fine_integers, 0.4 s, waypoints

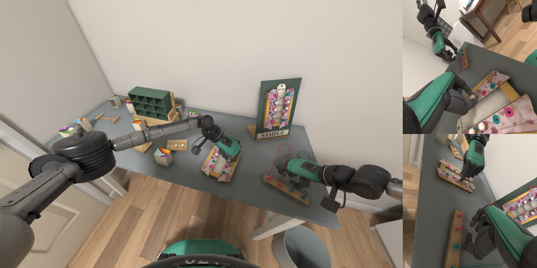R 350 -327 48, 9 -7 -99, 82 57 3, 7, tips 17 31 107, 18 63 107, 6 43 74, -10 40 66, -21 39 59. L 450 -122 38, 15 -16 -98, 47 88 -7, 0, tips 15 -37 124, 16 -59 125, 6 -45 63, -10 -43 56, -22 -42 51. Base. Head 0 41. Camera 120 0 538, 69 0 -72, 0 -100 0
35026,-32658,4849,14007,26885,-280,672,1724,3142,10657,1774,6313,10746,640,4313,7379,-955,4034,6572,-2145,3926,5950,44990,-12182,3772,7087,28626,-1719,5,1543,-3671,12377,1571,-5872,12538,640,-4479,6311,-985,-4314,5587,-2185,-4201,5062,0,0,0,-1,7201

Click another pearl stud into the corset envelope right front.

35047,-32659,4862,14008,26885,-281,700,1680,3140,10613,1756,6326,10750,564,4318,7391,-965,4000,6526,-2068,3901,5951,45269,-12216,3635,7079,28632,-1702,0,1777,-4711,12034,1783,-4771,12130,635,-4483,6305,-996,-4337,5583,-2113,-4121,5119,-4,-1,-1,-6,7194
